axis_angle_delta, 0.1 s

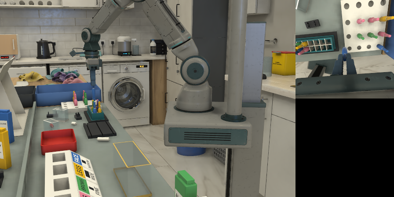R 532 -174 138, 0 -1 -100, 40 -92 1, 7. Base. Camera 110 1258 381, 11 -97 -21, -99 -11 -1

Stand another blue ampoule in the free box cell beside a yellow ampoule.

position: -1.5 5.9 0.0; rotation: 0.99 0.15 0.05 0.3; gripper: 0.5
base: 0.0 0.0 0.0
